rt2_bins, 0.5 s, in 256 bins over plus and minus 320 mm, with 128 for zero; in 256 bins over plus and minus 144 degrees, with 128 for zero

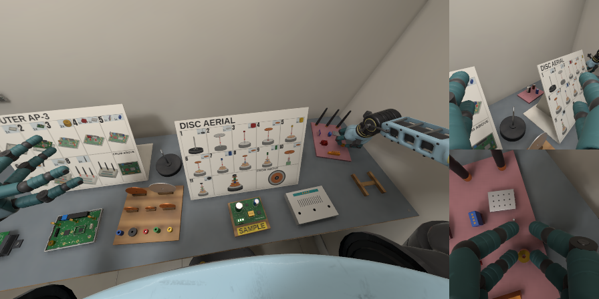R 494 -610 890, 34 -25 -91, -59 -81 0, 9, tips 19 -13 131, 19 13 131, -19 14 131, -19 -15 132. L 340 301 1181, 71 -70 -7, -70 -71 7, 112, tips 19 66 131, 19 -66 131, -19 -66 131, -19 66 131. Base. Camera 124 -12 1457, 57 -8 -81, -14 -99 0

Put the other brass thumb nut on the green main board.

0 128 128 132 128 128 128 232 128 128 128 128 128 128 128 128 128 128 129 128 128 128 128 128 128 128 0 128 128 128 128 128 128 128 128 128 128 128 128 128 128 128
